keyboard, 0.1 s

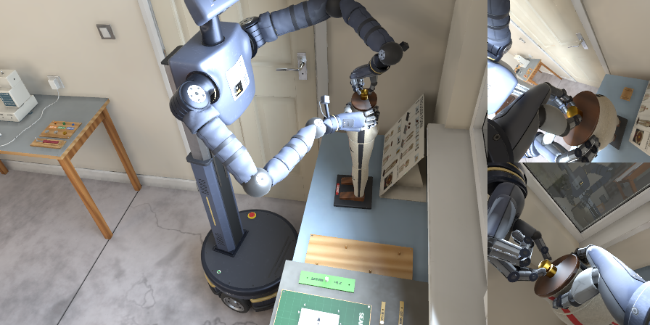R 294 996 1303, 48 20 85, 87 0 -49, 84, tips 15 -4 124, 21 94 126, 4 96 125, -12 100 122, -28 105 101. L 299 939 1321, -1 100 0, 65 0 -76, 17, tips 26 -31 123, 26 -66 126, 4 -60 124, -10 -43 56, -22 -41 51. Base. Camera 1477, -10 68 73, 99 15 0

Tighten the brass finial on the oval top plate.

R> x15 L> z3 thumb 1 1 0 index 0 -2 0 middle 0 -1 0
